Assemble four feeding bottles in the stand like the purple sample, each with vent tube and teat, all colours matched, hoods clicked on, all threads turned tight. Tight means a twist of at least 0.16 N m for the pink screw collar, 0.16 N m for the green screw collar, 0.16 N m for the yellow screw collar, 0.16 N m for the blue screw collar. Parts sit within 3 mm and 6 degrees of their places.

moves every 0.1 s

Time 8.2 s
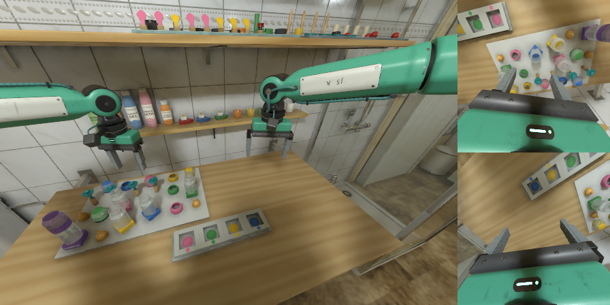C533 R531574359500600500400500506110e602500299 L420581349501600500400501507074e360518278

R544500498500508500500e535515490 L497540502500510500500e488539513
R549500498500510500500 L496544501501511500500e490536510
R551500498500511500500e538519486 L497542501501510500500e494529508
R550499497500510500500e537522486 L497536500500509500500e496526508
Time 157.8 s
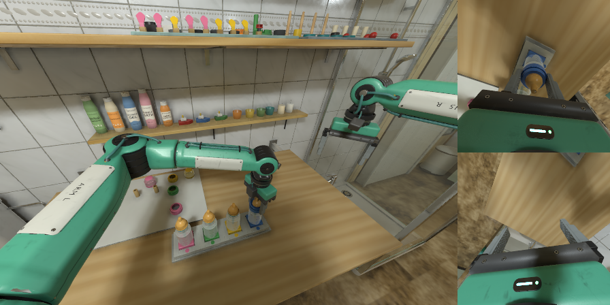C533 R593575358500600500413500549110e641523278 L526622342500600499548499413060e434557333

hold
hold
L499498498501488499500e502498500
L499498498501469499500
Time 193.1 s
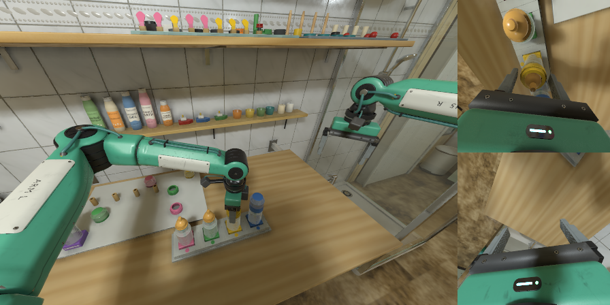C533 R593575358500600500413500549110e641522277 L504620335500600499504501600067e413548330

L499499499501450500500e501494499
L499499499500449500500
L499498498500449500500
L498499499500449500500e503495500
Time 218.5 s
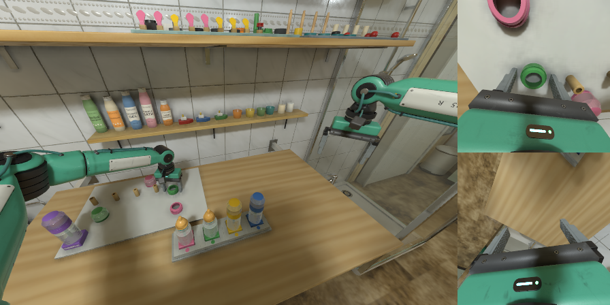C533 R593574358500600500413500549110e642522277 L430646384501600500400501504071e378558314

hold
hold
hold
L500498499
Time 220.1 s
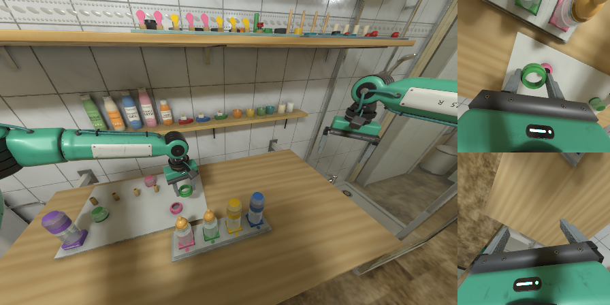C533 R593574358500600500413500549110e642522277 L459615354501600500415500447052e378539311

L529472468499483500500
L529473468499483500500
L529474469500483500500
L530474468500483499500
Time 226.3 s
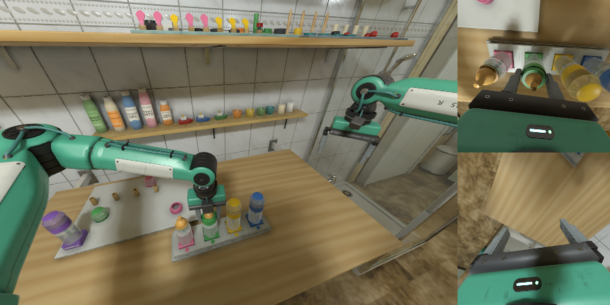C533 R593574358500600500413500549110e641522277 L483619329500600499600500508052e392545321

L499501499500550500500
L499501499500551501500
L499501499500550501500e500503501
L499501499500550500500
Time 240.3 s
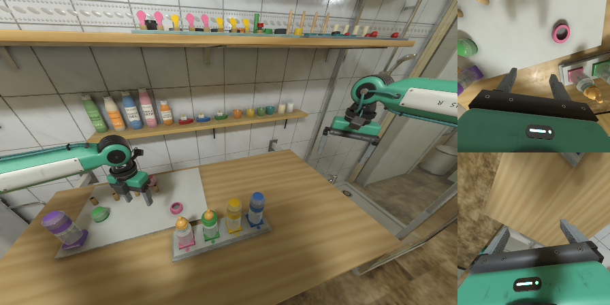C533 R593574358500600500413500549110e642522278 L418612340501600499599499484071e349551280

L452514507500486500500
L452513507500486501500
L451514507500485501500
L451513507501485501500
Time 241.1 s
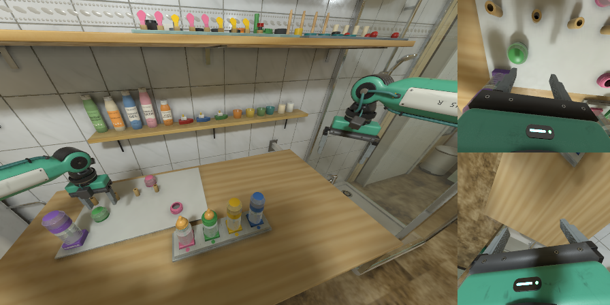C533 R593574358500600500413500549110e642522278 L376626347501600500596499527071e342558261

L467511505501490501500
L474511503500492500500
L483509502500494500500
L492506501500496501500
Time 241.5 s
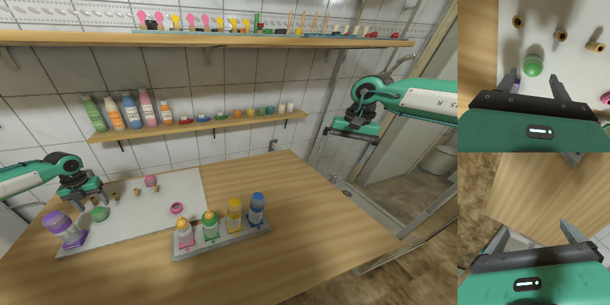C533 R593574358500600500413500549110e642522278 L366631349501600499592499538071e341559260

L497503500
L499501499
hold
hold
hold
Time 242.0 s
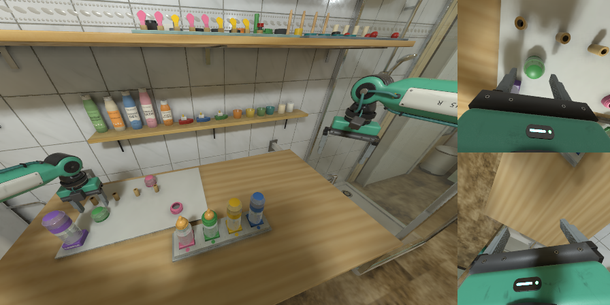C533 R593574358500600500413500549110e642522278 L365632349501600499592500539071e341559260

hold
L501498499
L502498499
L502498499
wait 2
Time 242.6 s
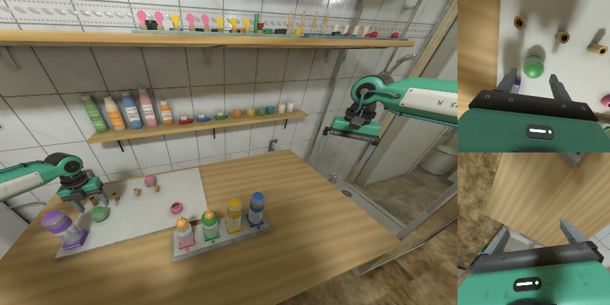C533 R593574358500600500413500549110e642522278 L365631349501600500592500539071e341559260

L501510499
L501521499
L501524499
L501522499
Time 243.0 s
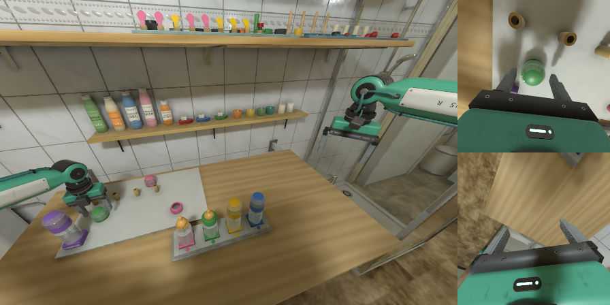C533 R593574358500600500413500549110e642522278 L366640349501600499592500539071e342560262

L500516499
L500509499
hold
hold
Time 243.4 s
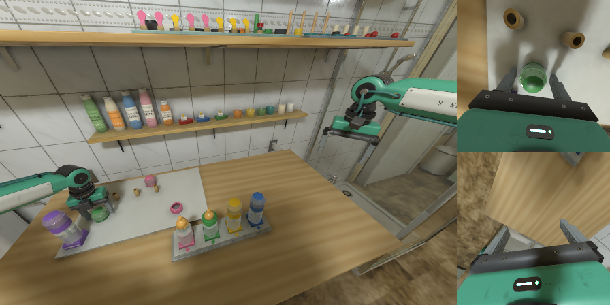C533 R593574358500600500413500549110e642522278 L366644349501600499592499539071e342561263

L501499499501500500471
hold
hold
hold
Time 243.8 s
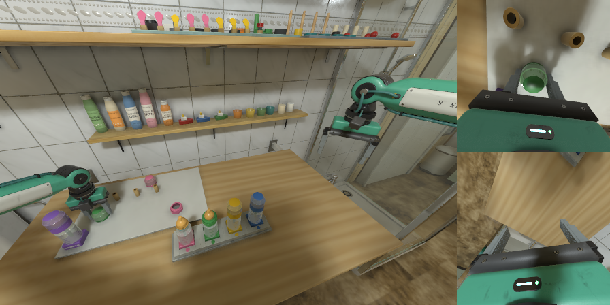C533 R593574358500600500413500549110e642522278 L366644349501600500592499539053e342561263

L501497499
L501490499
L500480499500499500500
L501470499500495500500
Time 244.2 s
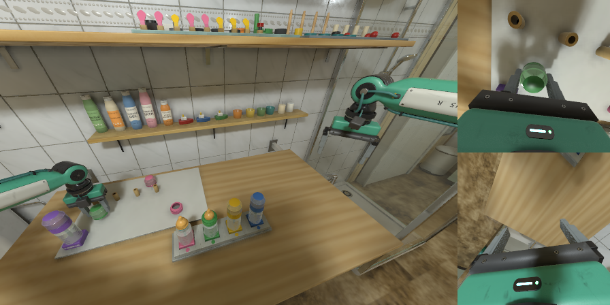C533 R593574358500600500413500549110e642522278 L366638349501600500591499540053e342561261

L504463498500491500500e500492497
L512458497500486500500e500491499
L522457496499483500500e501492502
L534467494499483500500e502492506
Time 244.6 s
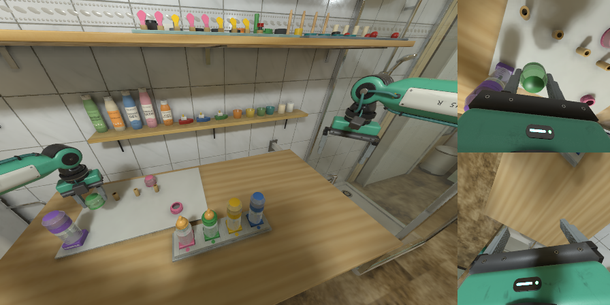C533 R593574358500600500413500549110e642522278 L373620348501600500580499560053e341557260

L544477492500483500500
L548484491500483500500
L549486491500483500500
L550487491500483500500
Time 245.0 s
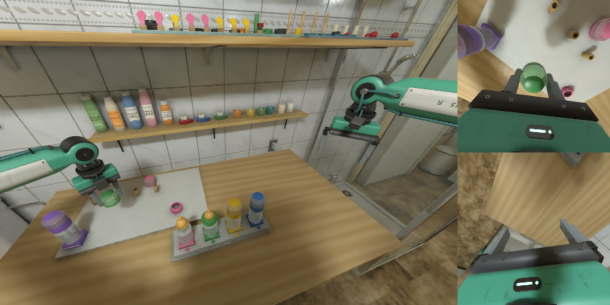C533 R593574358500600500413500549110e642522278 L394614344500600500562500579053e343555264

L550487491500482499500e509488522
L550487491499482499500e511486525
L550486491499483500500
L550487490500483500500
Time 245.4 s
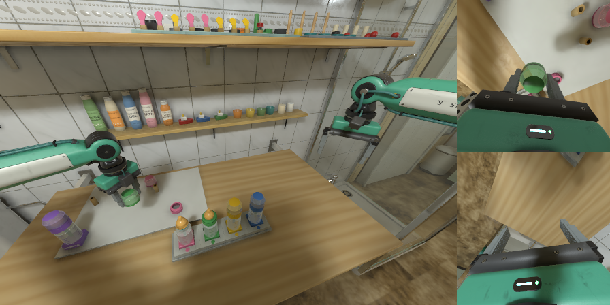C533 R593574358500600500413500549110e642522278 L416608340500600499539501592053e347550275

L549486491500482500500
L549486491500482499500
L550487491500482499500e523483532
L550487491500483500500e525480532
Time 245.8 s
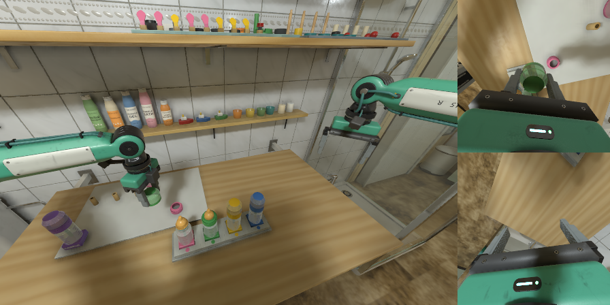C533 R593574358500600500413500549110e642522278 L435603337500600499515501599053e356544288

L549486490500483500500
L549487490500482499500
L549487491500482499500
L549486491500483500500e539480530
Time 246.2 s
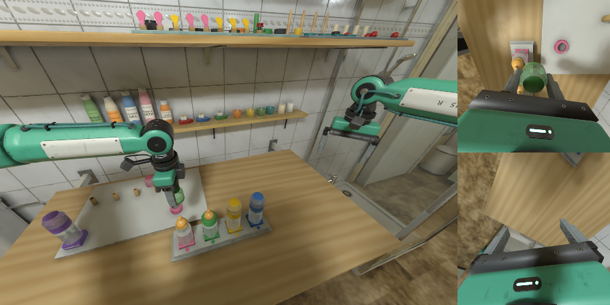C533 R593574358500600500413500549110e642522278 L460597333500600499485501599053e369537302

L549488491500483500500e540479527
L548494490501483499500e541484525
L545502491501483499500e540489523
L533516494500484499500
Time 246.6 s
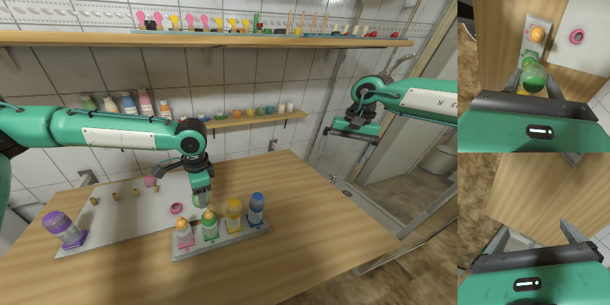C533 R593574358500600500413500549110e641522278 L480596329500600500460500592053e387528314

L518530496500486499500
L506531497500490499500
L501524498500494500500
L499515499
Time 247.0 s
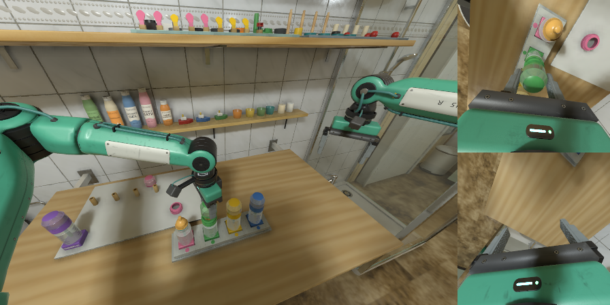C533 R593574358500600500413500549110e642522277 L484609328500600499448501585053e393533318

L499509499
L499504499
hold
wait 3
L498499499
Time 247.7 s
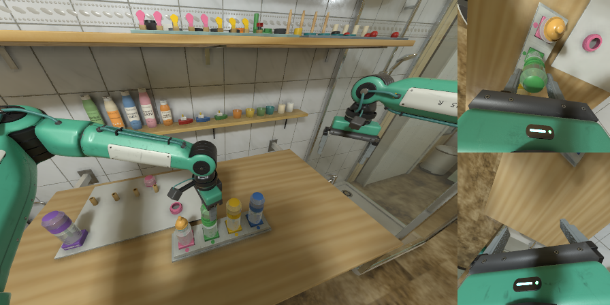C533 R593574358500600500413500549110e641522277 L483611328500600499448501585053e393534319

L497500499
hold
hold
hold
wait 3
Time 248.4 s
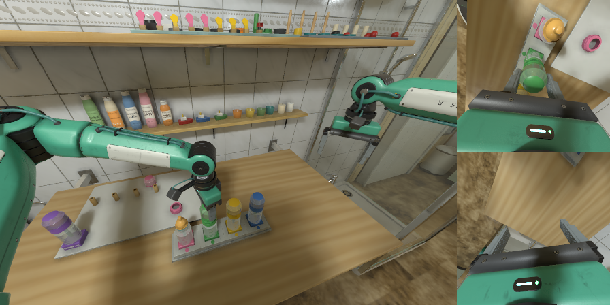C533 R593574358500600500413500549110e641522277 L483611328500600499448501585053e393535319

L499503499
L498506498
L498508498
L499508499e501504502
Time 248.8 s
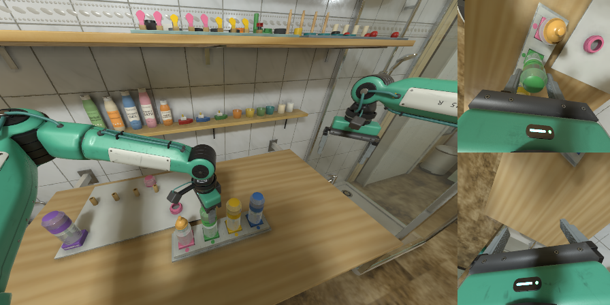C533 R593574358500600500413500549110e641522277 L483614328500600499448501585053e393536319

L499508499e503503502
L499508499e502504502
L498512499500499500500e503508503
L498515499e502508503
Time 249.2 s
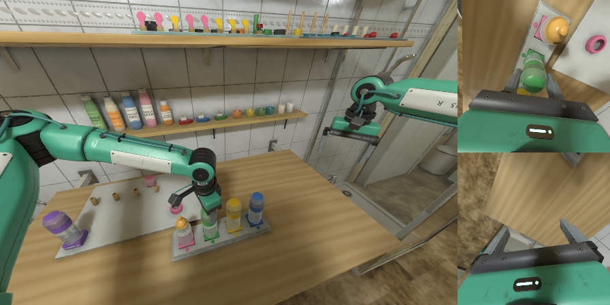C533 R593574358500600500413500549110e641522278 L483616329501600500447501585053e393537320

L498515499
L498514499
L498509499
L498504499
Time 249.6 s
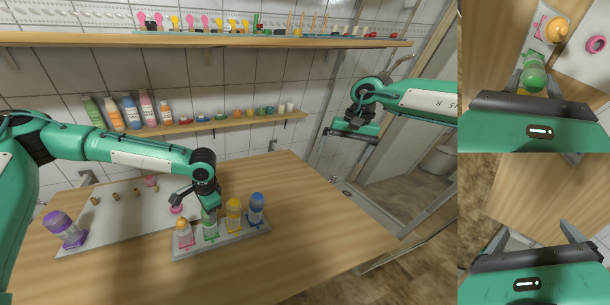C533 R593575358500600500413500549110e641522278 L483616329501600500447501585052e393537320

L498498499
L498493498
L499492498
hold
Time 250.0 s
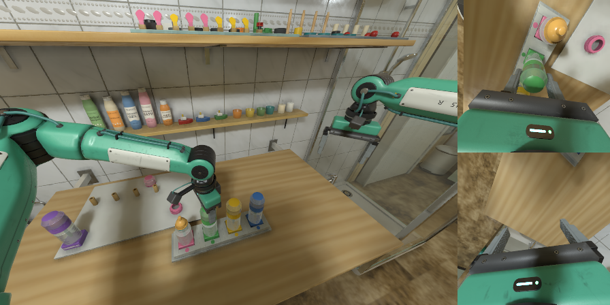C534 R593574358500600500413500549110e641522277 L483614328501600499447501585052e392536319

hold
hold
L499503499
L498506499500500500516
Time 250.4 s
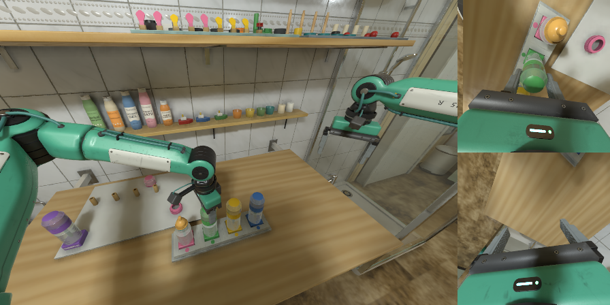C533 R593574358500600500413500549110e641522277 L483615328500600499447501585052e393536319

L498504499
L499501499
hold
L499498499
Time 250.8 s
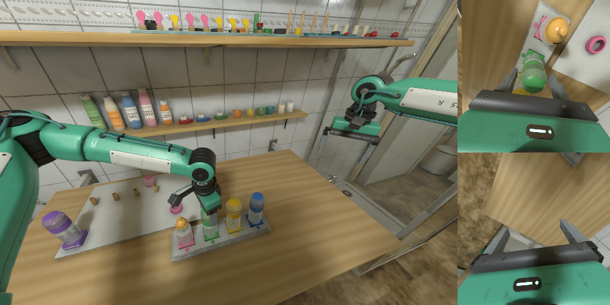C533 R593574358500600500413500549110e641522277 L483616328500600499447501585068e393537320

L499491499
L499482499
L498472500500496500500e498485494
L494466502500492500500e495482491
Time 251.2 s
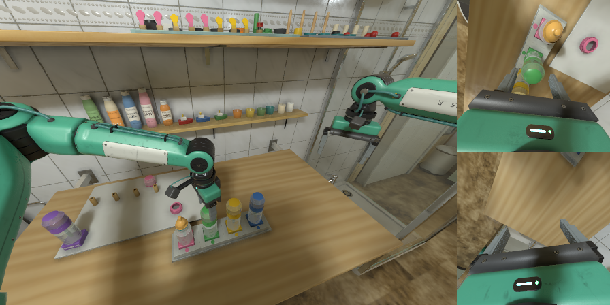C533 R593574358500600500413500549110e642522277 L482606329500600500443501582068e392533318

L483468510500488500500e485487487
L471477519500485500503e477494484
L464494524500483500500e475504485
L461508526500483500500e475511487
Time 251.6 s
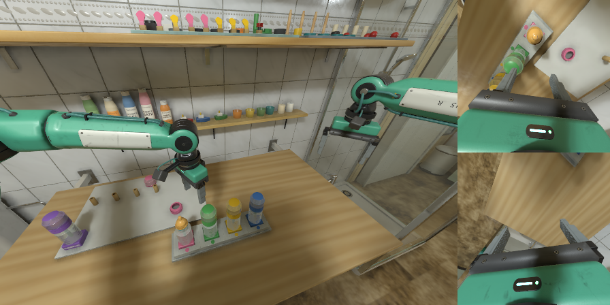C533 R593574358500600500413500549110e642522278 L470600338501600499426501567071e383530311

L461517526500484500500e478514489
L462521525500484500500e481514490
L464524524500484500500
L466526523501484501500
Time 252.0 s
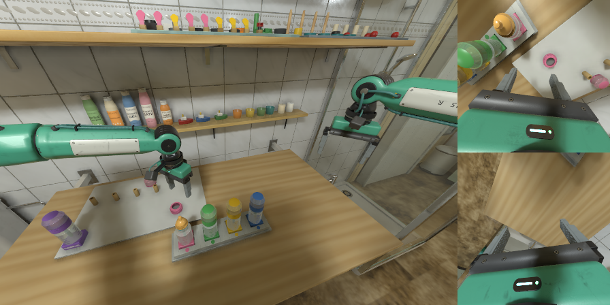C533 R593574358500600500413500549110e642522277 L454609349501600499412501547071e373536306

L470532520501483501500
L474537517500483500500
L481538513500485500500e497517502
L487536508501487500500e502514505
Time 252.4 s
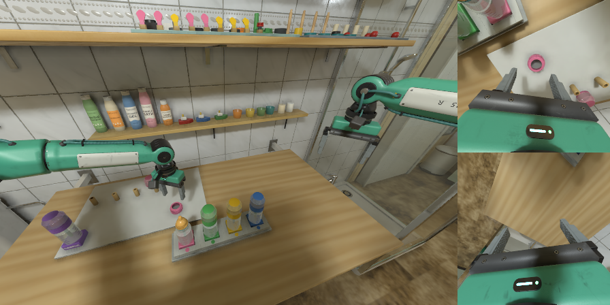C533 R593574358500600500413500549110e642522277 L444626357501600499403501524071e370544305

L494530503501490500500
L497523500501492500500
L498515500500495500500
L499509499500497500500
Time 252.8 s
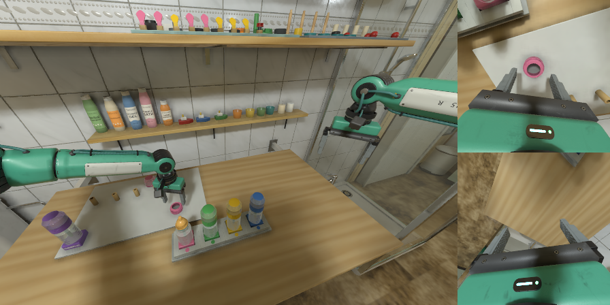C533 R593574358500600500413500549110e642522277 L442636358501600499401501513071e370549306

L500503499
hold
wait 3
L501499499
hold
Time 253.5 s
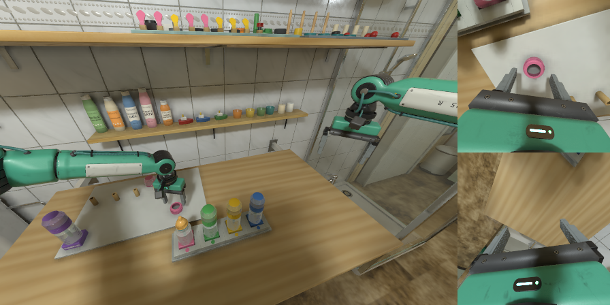C533 R593574358500600500413500549110e642522277 L443636358501600499401501512071e370549307

hold
hold
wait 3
L499508499
L499516498
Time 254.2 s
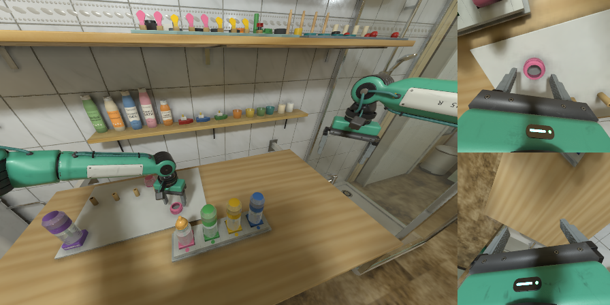C533 R593574358500600500413500549110e642522277 L443637358501600499401501512071e370550307

L499519498
L499517499e505505505
L499512499e504504504
L499507499
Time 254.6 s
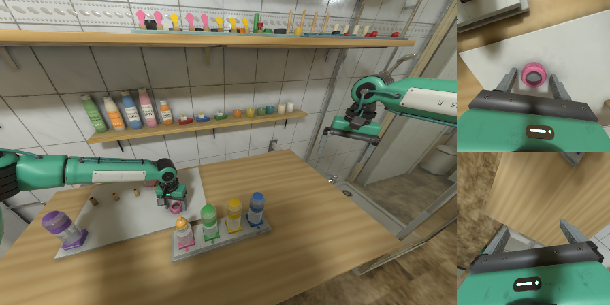C534 R593574358500600500413500549110e642522277 L442645357501600499401501512071e372553308

hold
hold
L500499499500500500470
hold
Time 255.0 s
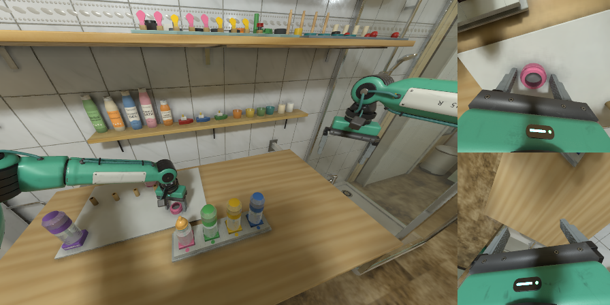C533 R593574358500600500413500549110e642522277 L442646357501600499401501512061e372553308

hold
hold
L500498499
L500490499500499500500
L501481497500496500500
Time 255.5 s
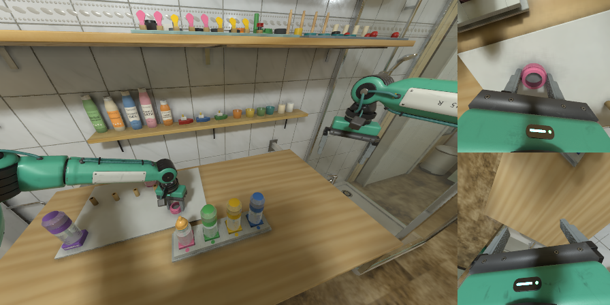C534 R593574358500600500413500549110e642522277 L442644357501600499401501512052e371553308

L503473493501493500500
L505466489500490500500e499484496
L508461484500486500500e498479494
L511458478500485500500
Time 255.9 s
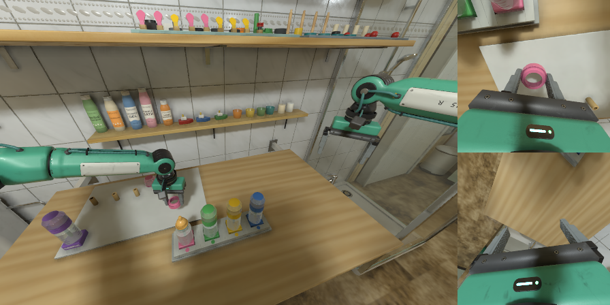C533 R593574358500600500413500549110e642522277 L444632354501600500400501499052e370545305

L514458474500485500500
L515459473499484500500
L515460473499484500500e502478495
L515460472500485500500
